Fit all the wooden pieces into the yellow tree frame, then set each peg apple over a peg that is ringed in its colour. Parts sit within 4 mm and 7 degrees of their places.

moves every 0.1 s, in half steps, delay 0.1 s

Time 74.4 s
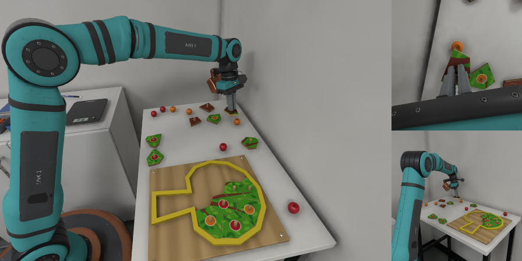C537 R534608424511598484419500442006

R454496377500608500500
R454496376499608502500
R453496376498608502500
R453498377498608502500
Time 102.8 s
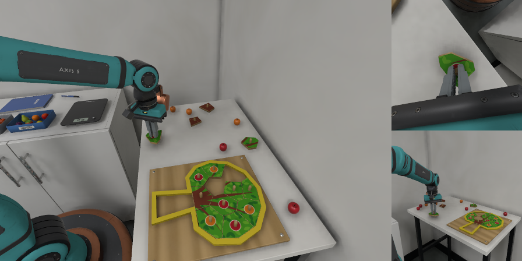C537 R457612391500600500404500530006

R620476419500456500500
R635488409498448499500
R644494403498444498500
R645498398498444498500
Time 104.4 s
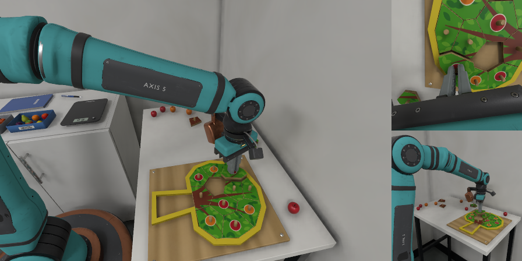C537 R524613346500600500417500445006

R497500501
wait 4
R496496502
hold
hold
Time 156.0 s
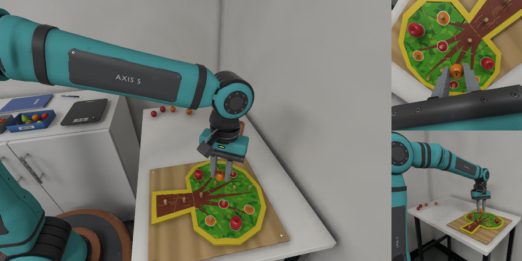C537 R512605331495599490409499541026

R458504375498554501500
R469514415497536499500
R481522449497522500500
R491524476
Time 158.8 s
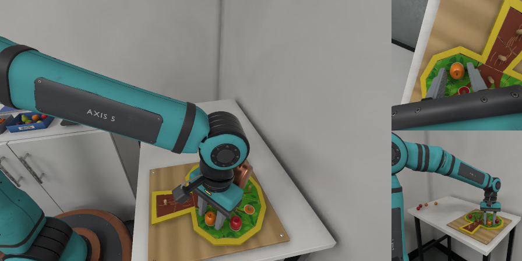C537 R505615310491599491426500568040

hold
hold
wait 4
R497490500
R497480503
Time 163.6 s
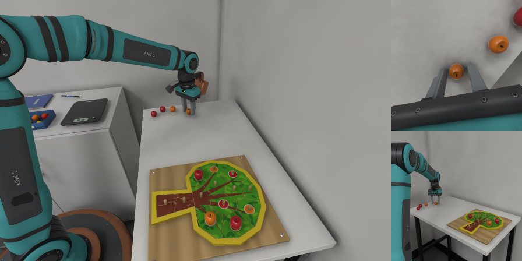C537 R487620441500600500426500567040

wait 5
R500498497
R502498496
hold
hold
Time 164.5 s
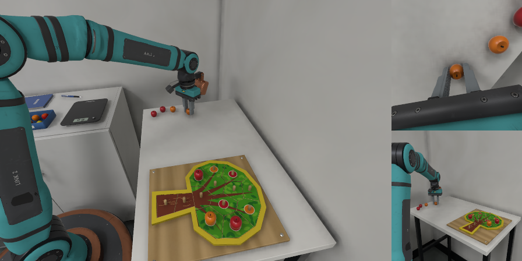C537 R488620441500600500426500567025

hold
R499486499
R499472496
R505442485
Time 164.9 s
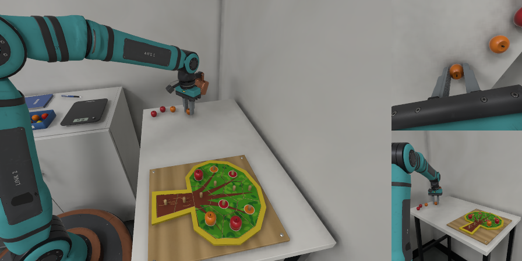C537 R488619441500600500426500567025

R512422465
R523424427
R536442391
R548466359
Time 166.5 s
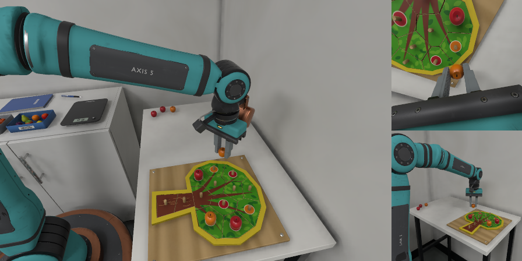C537 R518606353499600501426499567025

R558498329
R550502344
R543506366
R528516406
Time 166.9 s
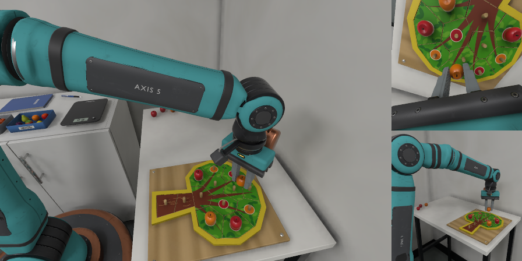C537 R527606327499600501426499567025

R518524443
R508526473
R502520490
hold
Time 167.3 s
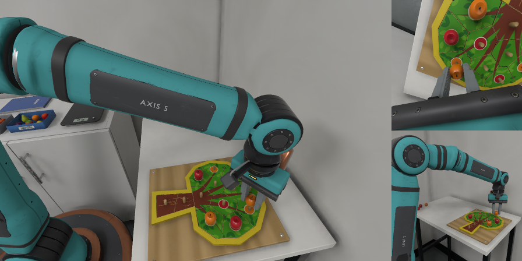C537 R531610317499600500426500567025

hold
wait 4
R497498503
hold
hold
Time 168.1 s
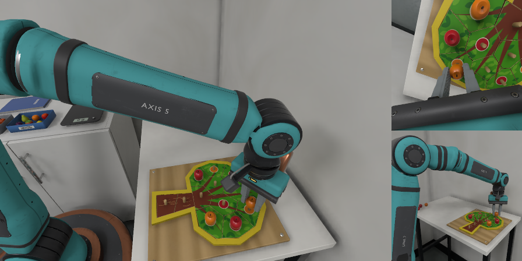C537 R531611317500600500426500567025

hold
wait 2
R496500501
R496502501
R497506500
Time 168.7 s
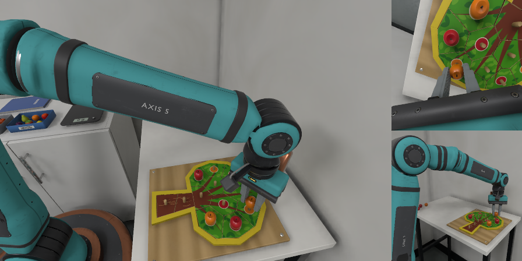C537 R530611317500600500426500567025

R497508500
R497512500
R497512500
R497514500
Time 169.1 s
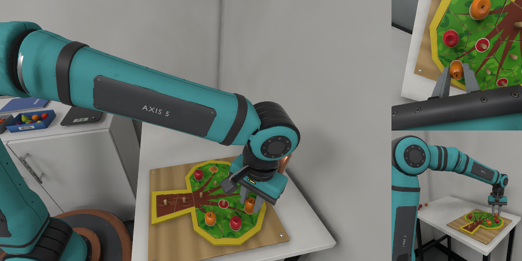C537 R530613317500600500426500567025

R497512500
R497510500
R497506500
hold
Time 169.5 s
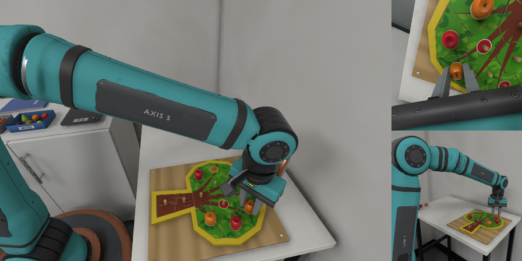C537 R530615317500600500426500567025

hold
hold
R499498501500500500514
R499496501500500500510
hold
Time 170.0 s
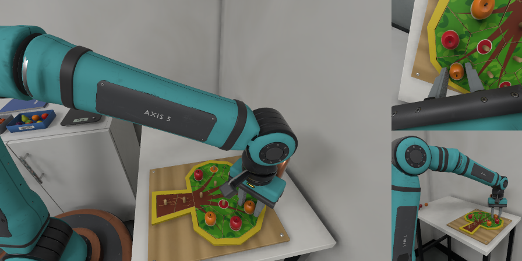C537 R530616317500600500426500567039

hold
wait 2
R497490500
R497480500
R494464505
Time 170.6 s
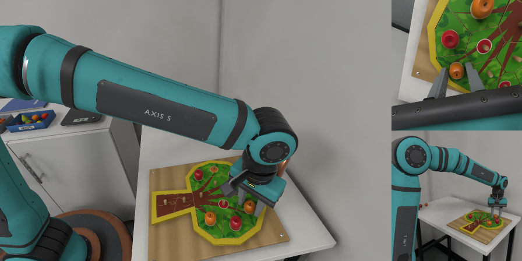C537 R530615317500600500426500567035

R489452518
R475456547
R458468582
R441482619
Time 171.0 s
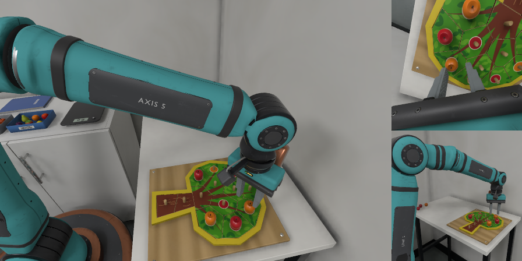C537 R528609322500600500426500567035

R428490644
R422496658
R419496663
R418498666
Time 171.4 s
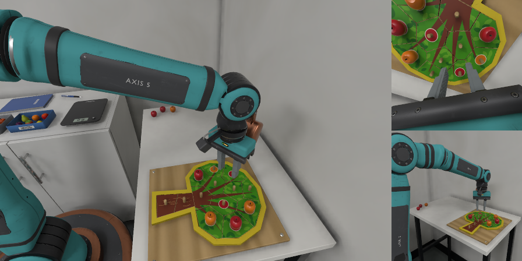C537 R518608344500600499426500567035

R417496667
R417498667
R417498667
R417498667
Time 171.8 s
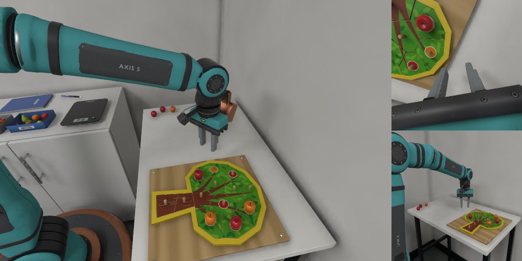C537 R505608371500600499426501567035

R417498667
R417498667
R418498669
R418498669
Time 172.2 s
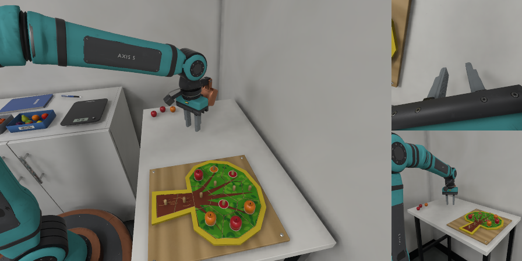C537 R492608397500600499426501567035

R418500669
R417504667
R418508666
R423518653
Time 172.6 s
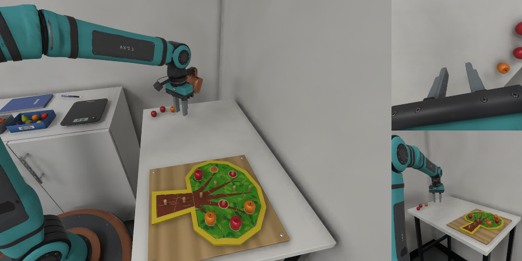C537 R479608424500600499426501567035

R434522636
R451520598
R470512562
R484504530
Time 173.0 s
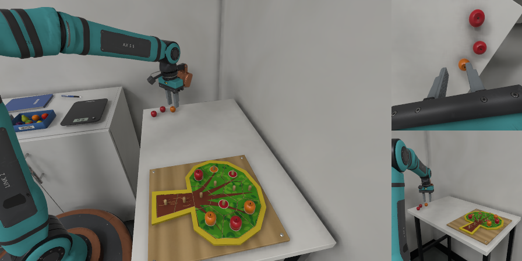C537 R469611445500600499426501567035

hold
hold
hold
hold
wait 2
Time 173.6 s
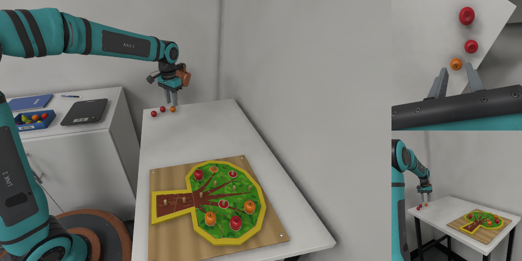C537 R468612448500600500426500567035

R500498497
R502498496
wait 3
R499506499500500500505
R497516497
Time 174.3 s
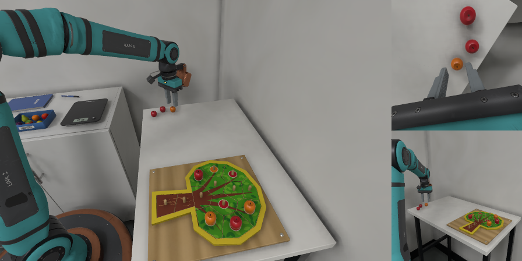C537 R468612447500600500426500567035

R497530497
R499538499
R500534497
R500526497
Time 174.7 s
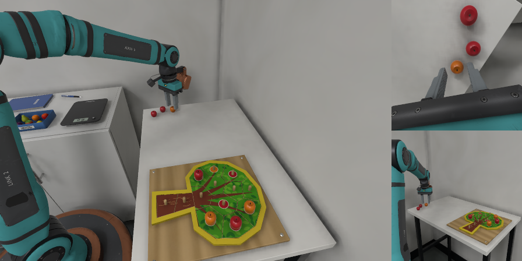C537 R468616447500600500426500567040

R500514497
hold
hold
R499498499500500500460
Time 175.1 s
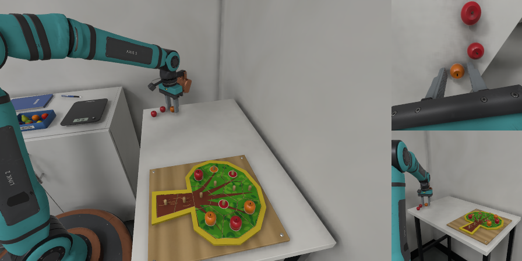C537 R468620447500600500426500567040

hold
hold
hold
hold
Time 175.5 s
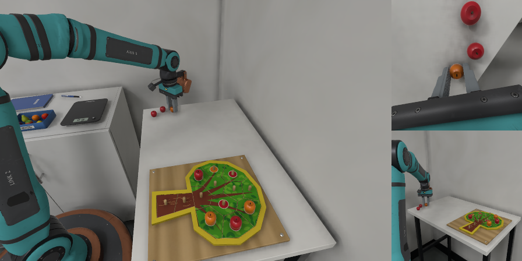C537 R468620447500600500426500567025

hold
R500486497
R502470496
R506442483
R514422462
R532424425
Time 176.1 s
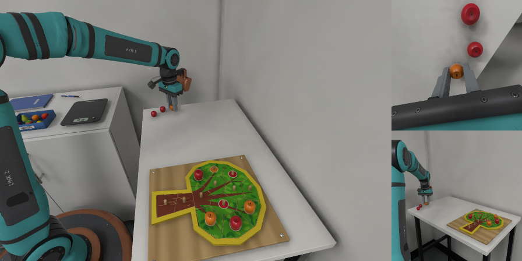C537 R468616447500600500426500567025

R548442389
R562468357
R570484339
R573494331
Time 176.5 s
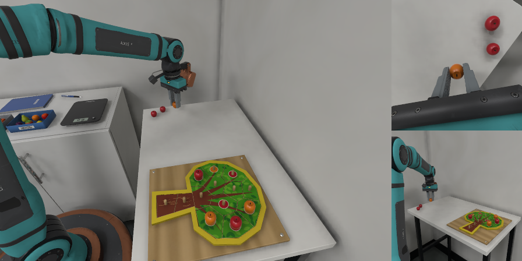C537 R475606432499600500426499567025

R575496326
R575498324499500499500
R575498324
R575500324
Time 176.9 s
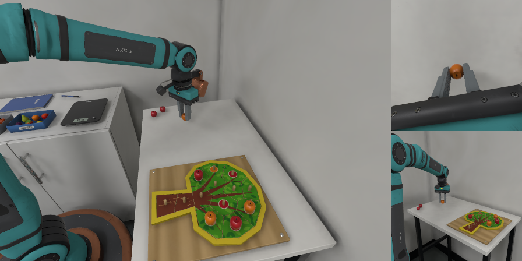C537 R487606405499600501426499567025

R575498326
R575498326
R574500329
R565502343
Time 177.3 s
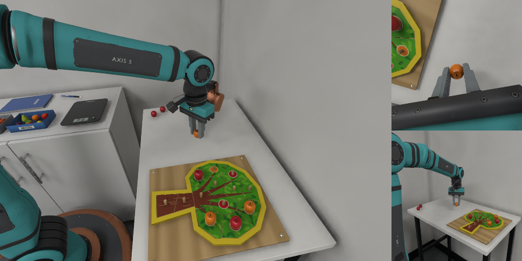C537 R499605377499600501426499567025

R557506364
R540514404
R525524442
R511526474
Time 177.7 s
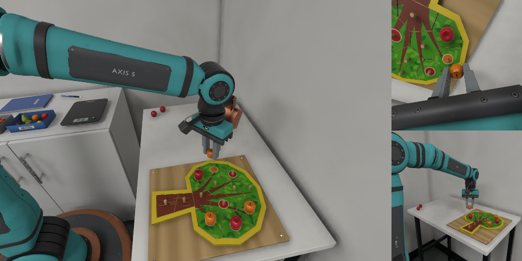C537 R509607355499600501426499568025

R503520489
R499510496
hold
R497500500
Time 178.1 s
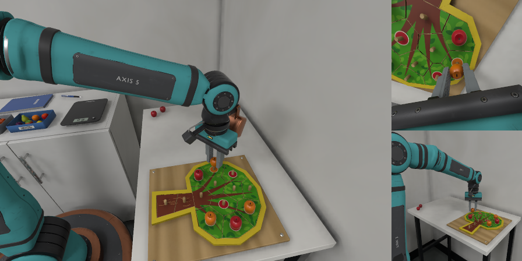C537 R510610351499600500426500567025

hold
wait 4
R497498503
hold
hold
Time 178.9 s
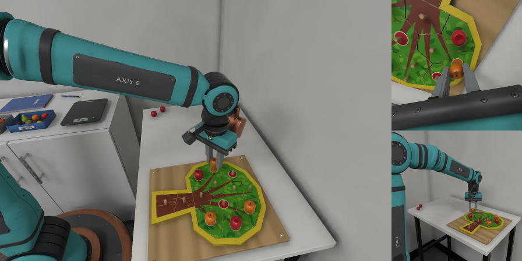C537 R510611351500600500426500567025

hold
R497496500
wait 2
R497498500
R497500500
R497502500
R497506500
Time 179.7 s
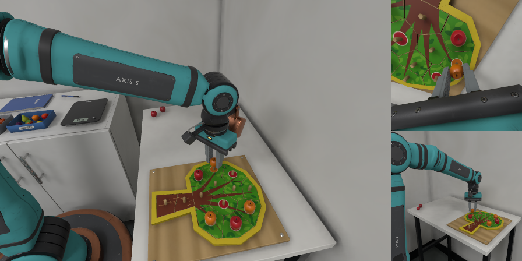C537 R510611352500600500426500567025

R497510500
R497512500
R497512500
R497512500
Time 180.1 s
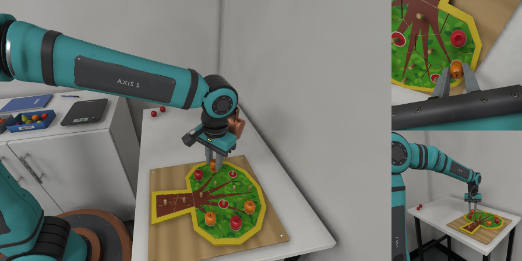C537 R510613352500600500426500567025

R497512500
R497510500
R497508500
hold
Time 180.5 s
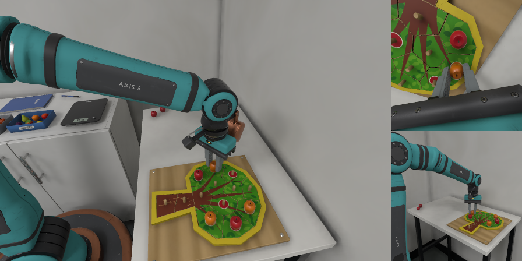C537 R510615352500600500426500567025

hold
hold
hold
R499496501500500500515
R499496501500500500511
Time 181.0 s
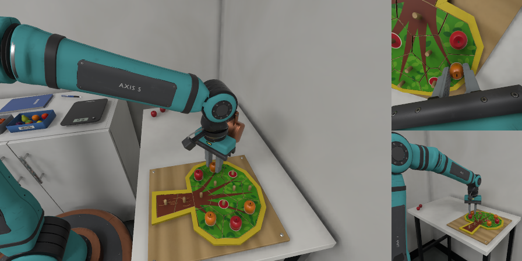C537 R510615352500600500426500567025

hold
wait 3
R499492499
R497482500
R494466503
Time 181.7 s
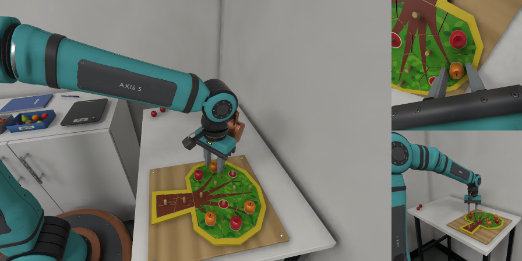C537 R510615352499600500426500567036

R488454511
R472456534
R453466562
R429480594
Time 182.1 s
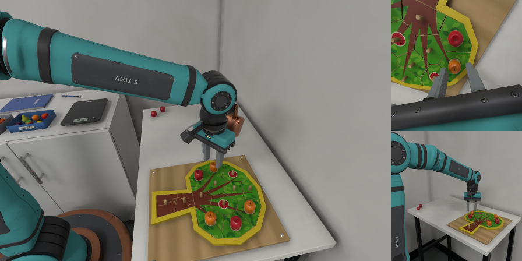C537 R509610353499600500426500567036

R411490619
R400496634
R394498639
R394498642
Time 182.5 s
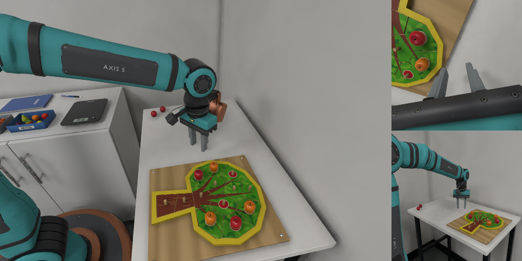C537 R497607370500600499426500567036

R393498644
R393498644
R391498642
R391498642
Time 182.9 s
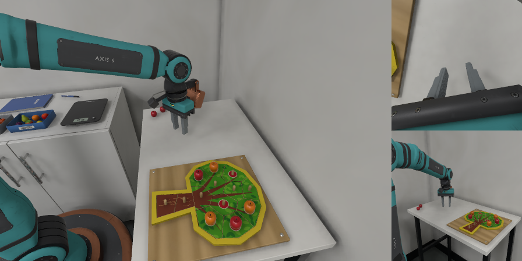C537 R480607393500600499426501567036

R393500644
R393506644
R396512641
R403518629
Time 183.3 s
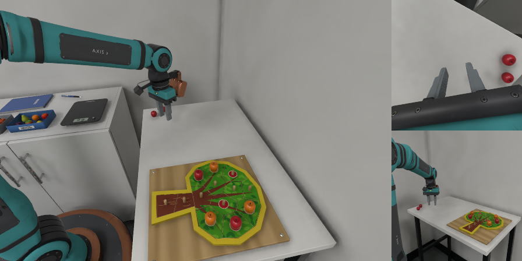C537 R463608416500600499426501567036

R416522612
R438518581
R461512549
R481504523
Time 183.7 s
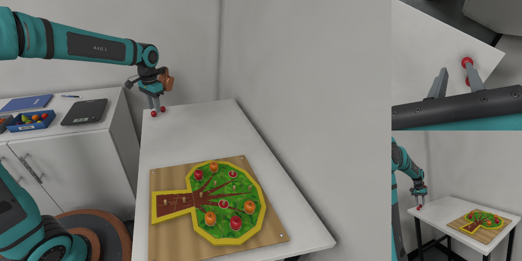C537 R449611435500600499426501567036

hold
hold
hold
hold
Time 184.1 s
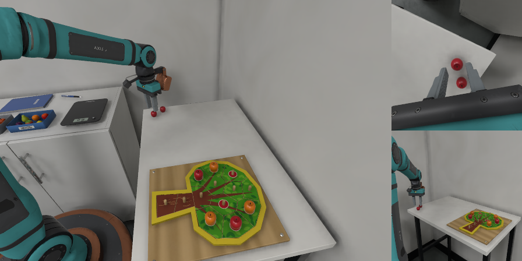C537 R447612438500600500426500567036

hold
hold
R500498497
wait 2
R500506497500500500504
R500516497
R500530497
R500538497
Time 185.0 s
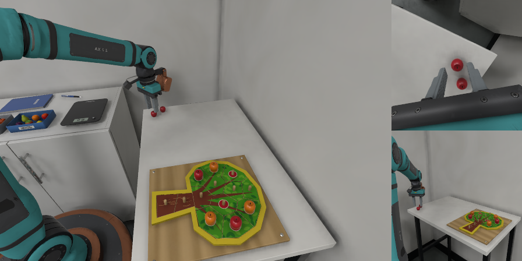C537 R447613438500600500426500567040

R499536499
R499528499
hold
R500506497
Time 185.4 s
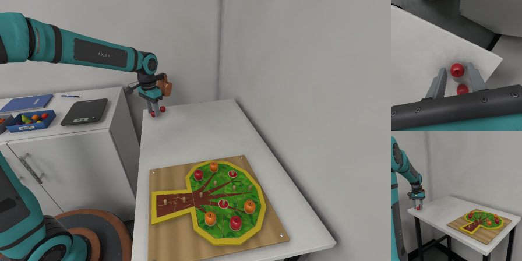C537 R447619438499600500426500567040

hold
R500498497501500499460
R499498499
hold
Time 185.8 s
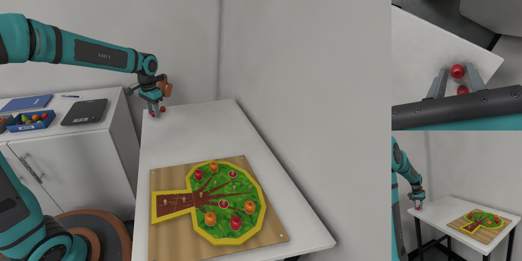C537 R447620438500600500426500567028

R499498499500500500500
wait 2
R500486497
R502470496
R508442485
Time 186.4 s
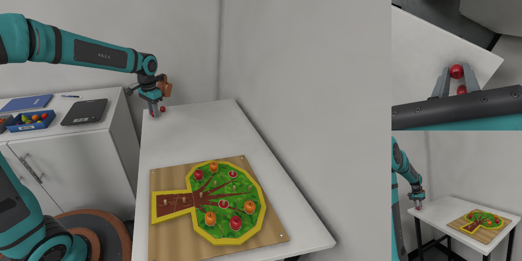C537 R447619438500600500426500567026

R519420467
R539424430
R560442394
R577468365
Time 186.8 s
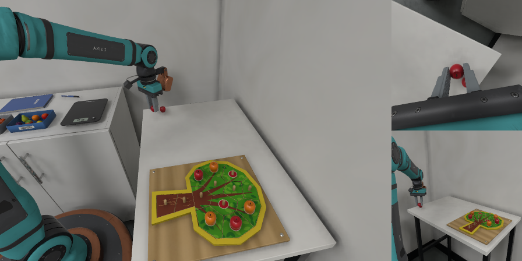C537 R450609434500600500426500567026

R586484348
R591494339
R594496336
R594500333
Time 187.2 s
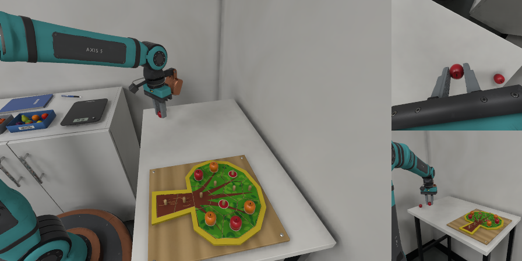C537 R463605411499600501426499567026

R594498333
R593498334
R592500334
R594500336
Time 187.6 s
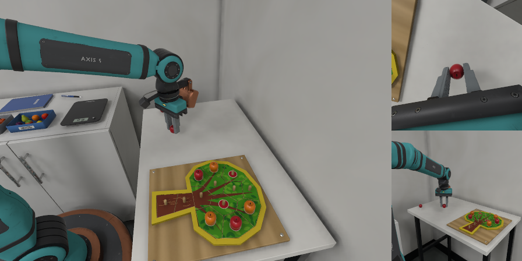C537 R478605385499600501426499567026

R595500334
R595500334
R594500333
R592498334
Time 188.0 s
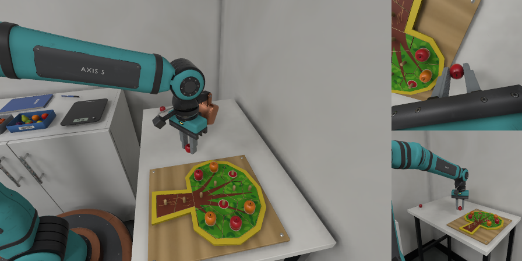C537 R493606359499600501426499567026

R591498338
R583502351
R572504372
R549514409
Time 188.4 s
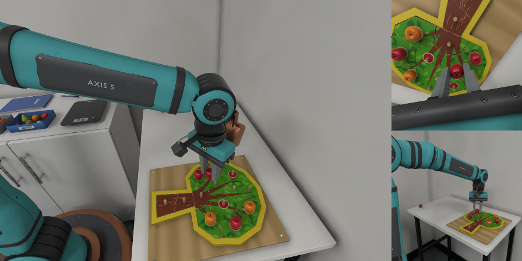C537 R508606334499600501426499567026

R531522445
R514526474
R505522490
hold
